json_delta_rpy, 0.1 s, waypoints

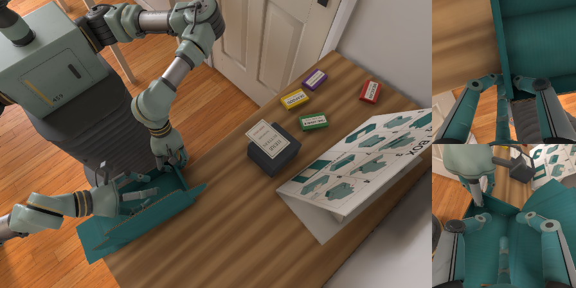R 560 8 116, 23 78 -59, 96 -27 1, 52, tips 0 -34 147, 29 16 147, -30 18 147. L 514 113 29, 31 -13 -94, 18 -97 19, 4, tips 0 16 146, 9 -1 145, 0 -5 143. Base. Camera 854 57 804, -37 23 -90, 65 76 -7

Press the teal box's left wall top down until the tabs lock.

{"right": {"position": {"x": -41.5, "y": -88.1, "z": 11.5}, "rotation": {"roll": 2.2, "pitch": 23.5, "yaw": -14.9}, "grip": 0.39, "thumb": {"thumb_x": 0.0, "thumb_y": -1.6, "thumb_z": 0.0}, "index": {"index_x": 2.1, "index_y": 1.7, "index_z": -0.1}, "middle": {"middle_x": -1.6, "middle_y": 0.1, "middle_z": -0.1}}, "left": {"position": {"x": 0.6, "y": 0.2, "z": 0.2}, "rotation": {"roll": 2.5, "pitch": 0.0, "yaw": 3.5}, "grip": 0.17, "thumb": {"thumb_x": 0.0, "thumb_y": -25.0, "thumb_z": -15.1}, "index": {"index_x": -30.8, "index_y": 14.6, "index_z": -25.2}, "middle": {"middle_x": 22.5, "middle_y": 17.6, "middle_z": -23.0}}, "base": {"forward": -0.1, "left": 0.0, "turn_left": 0.0}}
